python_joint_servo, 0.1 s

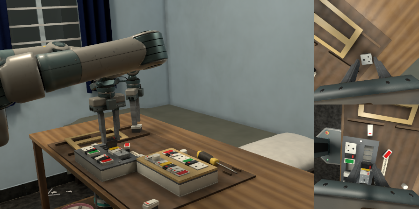R joints 98 12 -106 108 -87 74 5, 509 26 102, 0 0 -100, 100 -2 0, 44. L joints 93 27 -113 56 -75 73 162, 777 290 62, 0 -1 -100, 70 71 0, 55. Torso joints 669. Base. Camera -80 -1215 544, 53 81 -23, 83 -56 -6
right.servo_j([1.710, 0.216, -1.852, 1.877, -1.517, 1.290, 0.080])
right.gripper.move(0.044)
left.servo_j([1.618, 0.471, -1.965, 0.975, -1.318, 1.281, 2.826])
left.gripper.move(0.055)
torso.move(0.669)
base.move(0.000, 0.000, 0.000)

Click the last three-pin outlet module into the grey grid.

right.servo_j([1.680, 0.208, -1.890, 1.870, -1.558, 1.255, 0.089])
right.gripper.move(0.035)
left.servo_j([1.592, 0.465, -1.967, 0.961, -1.325, 1.258, 2.821])
